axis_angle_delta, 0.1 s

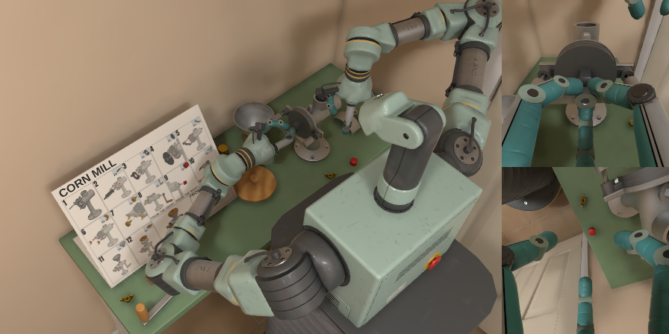R 347 -272 239, 0 1 -100, 62 -78 -1, 68, tips 0 -42 146, 37 21 146, -36 21 147. L 457 -169 168, 6 -99 -8, -86 -10 50, 15, tips 0 12 145, 10 -6 144, -21 -12 147. Base. Camera -216 516 1227, 48 -39 -79, -63 -77 0

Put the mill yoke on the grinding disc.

right position: 0.0 0.0 0.0; gripper: 6.8; thumb: 0.0 0.0 0.0; index: 0.0 0.0 0.0; middle: 0.0 0.0 -0.1
left position: 0.0 -0.7 0.0; rotation: 0.15 0.97 -0.17 0.1; gripper: 0.0; thumb: -0.2 -0.5 -0.3; index: -1.2 -0.2 -0.5; middle: 2.7 1.3 -1.4
base: 0.0 0.0 0.0
